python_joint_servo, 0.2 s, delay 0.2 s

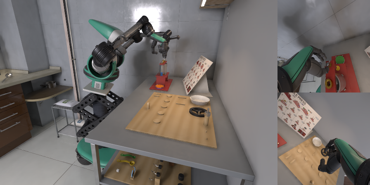R joints 151 66 -95 114 -86 91 -132, 471 -235 328, 6 0 -100, 100 1 6, 17, tips 17 24 106, 17 70 108, 6 43 74, -10 40 66, -21 39 59. L joints 149 25 -125 77 104 -116 131, 552 239 258, 1 0 -100, 14 -99 0, 28, tips 15 -25 124, 23 -68 126, 7 -68 125, -10 -40 66, -21 -39 59. Torso joints 162. Base. Camera 393 -1259 447, -5 94 -35, 100 6 0
right.servo_j([2.638, 1.152, -1.651, 1.996, -1.502, 1.580, -2.309])
right.gripper.move(0.017)
right.move_thumb(0.017, 0.024, 0.106)
right.move_index(0.017, 0.070, 0.108)
right.move_middle(0.006, 0.043, 0.074)
right.move_ring(-0.010, 0.040, 0.066)
right.move_little(-0.021, 0.039, 0.059)
left.servo_j([2.596, 0.433, -2.179, 1.338, 1.817, -2.022, 2.284])
left.gripper.move(0.028)
left.move_thumb(0.015, -0.025, 0.124)
left.move_index(0.023, -0.068, 0.126)
left.move_middle(0.007, -0.068, 0.125)
left.move_ring(-0.010, -0.040, 0.066)
left.move_little(-0.021, -0.039, 0.059)
torso.move(0.162)
base.move(0.000, 0.000, 0.000)

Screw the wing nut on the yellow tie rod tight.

right.move_index(0.017, 0.069, 0.108)
left.servo_j([2.592, 0.449, -2.203, 1.389, 1.821, -1.971, 2.294])
left.gripper.move(0.014)
left.move_thumb(0.015, -0.031, 0.124)
left.move_index(0.023, -0.062, 0.126)
left.move_middle(0.007, -0.062, 0.125)
